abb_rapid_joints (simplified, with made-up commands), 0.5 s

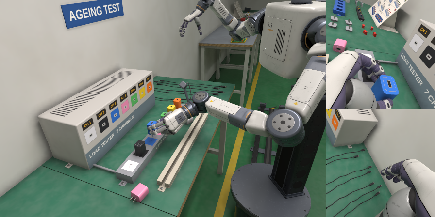R joints -27 67 69 123 83 -97 12, 357 -485 344, 0 0 -100, 100 0 0, 96, tips 15 -12 123, 21 106 124, 4 106 125, -13 107 122, -28 104 102. L joints 44 26 -69 93 -18 -72 151, 679 99 107, 76 -40 -51, -50 -86 -7, 34, tips 15 -22 124, 23 -71 125, 6 -72 125, -10 -42 56, -22 -42 51. Torso joints 722. Base. Camera 725 856 608, -10 -87 -49, -99 16 -7
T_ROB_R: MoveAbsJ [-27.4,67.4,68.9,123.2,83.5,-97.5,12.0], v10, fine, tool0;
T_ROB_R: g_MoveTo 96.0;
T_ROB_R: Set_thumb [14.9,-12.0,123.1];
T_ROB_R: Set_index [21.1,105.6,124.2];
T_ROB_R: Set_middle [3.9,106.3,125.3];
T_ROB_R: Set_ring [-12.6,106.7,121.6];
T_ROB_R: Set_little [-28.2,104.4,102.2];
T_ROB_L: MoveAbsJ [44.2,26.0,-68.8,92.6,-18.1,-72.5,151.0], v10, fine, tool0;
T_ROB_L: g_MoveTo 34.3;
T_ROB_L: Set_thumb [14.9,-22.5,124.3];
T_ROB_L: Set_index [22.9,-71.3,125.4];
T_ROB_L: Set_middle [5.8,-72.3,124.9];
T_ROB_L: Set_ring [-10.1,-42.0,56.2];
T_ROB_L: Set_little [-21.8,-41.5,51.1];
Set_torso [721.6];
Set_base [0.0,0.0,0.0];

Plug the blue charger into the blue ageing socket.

T_ROB_R: MoveAbsJ [-27.4,67.3,68.9,123.2,83.5,-97.5,11.9], v10, fine, tool0;
T_ROB_L: MoveAbsJ [41.6,23.2,-65.2,87.0,-20.4,-69.7,155.3], v50, fine, tool0;
T_ROB_L: g_MoveTo 19.2;
T_ROB_L: Set_thumb [16.6,-52.5,114.3];
T_ROB_L: Set_index [21.4,-54.7,121.3];
T_ROB_L: Set_middle [5.4,-57.7,120.0];
T_ROB_L: Set_ring [-10.2,-42.2,56.0];
T_ROB_L: Set_little [-21.3,-41.1,51.9];
Set_base [0.0,-0.1,0.0];
